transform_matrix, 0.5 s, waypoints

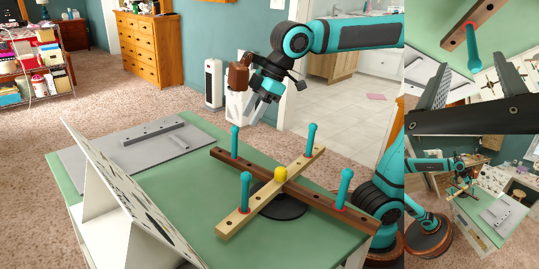R 478 -306 201, 35 -25 -90, 59 81 0, 54. Camera 1105 103 555, -63 -60 -48, -68 73 -3
matrix: -0.729 0.590 0.347 0.478 0.534 0.807 -0.252 -0.306 -0.428 0.001 -0.904 0.201; gripper: 0.054

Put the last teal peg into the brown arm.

matrix: -0.729 0.590 0.346 0.466 0.534 0.807 -0.251 -0.297 -0.427 0.002 -0.904 0.248
